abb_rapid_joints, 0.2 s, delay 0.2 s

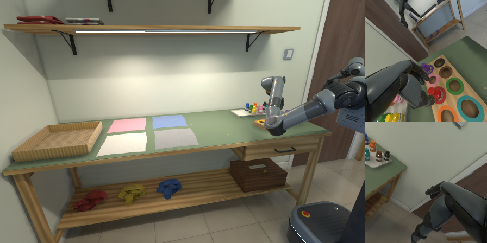R joints 29 61 -8 133 55 -100 48, 520 -249 205, 0 0 -100, 100 0 0, 96, tips 17 -13 122, 29 106 123, 6 107 125, -18 107 121. L joints 19 48 -1 124 84 -94 -26, 485 207 105, 0 -1 -100, -31 95 -1, 39, tips 17 -19 124, 26 -74 124, 6 -74 124, -13 -40 67. Torso joints 530. Base. Camera -601 1061 489, 92 -16 -36, -17 -98 -2
T_ROB_R: MoveAbsJ [29.5,61.2,-7.7,133.0,55.5,-99.8,48.2], vmax, fine, tool0;
T_ROB_R: g_MoveTo 96.0;
T_ROB_R: Set_thumb [16.8,-12.6,122.0];
T_ROB_R: Set_index [29.1,106.0,123.5];
T_ROB_R: Set_middle [5.6,106.9,124.6];
T_ROB_R: Set_ring [-18.0,106.8,121.1];
T_ROB_L: MoveAbsJ [19.0,47.9,-1.2,124.2,83.8,-93.9,-26.2], vmax, fine, tool0;
T_ROB_L: g_MoveTo 39.2;
T_ROB_L: Set_thumb [16.8,-18.6,123.7];
T_ROB_L: Set_index [26.0,-74.0,124.4];
T_ROB_L: Set_middle [5.6,-74.5,124.4];
T_ROB_L: Set_ring [-13.1,-40.0,66.6];
Set_torso [529.5];
Set_base [0.0,0.0,0.0];

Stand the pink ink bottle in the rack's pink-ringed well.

T_ROB_L: MoveAbsJ [29.8,47.2,-6.4,115.3,79.1,-92.2,-19.3], vmax, fine, tool0;
T_ROB_L: g_MoveTo 39.5;
T_ROB_L: Set_thumb [17.0,-18.6,123.8];
T_ROB_L: Set_index [26.1,-74.8,124.5];
T_ROB_L: Set_middle [5.6,-75.2,124.4];
T_ROB_L: Set_ring [-13.3,-40.1,66.1];
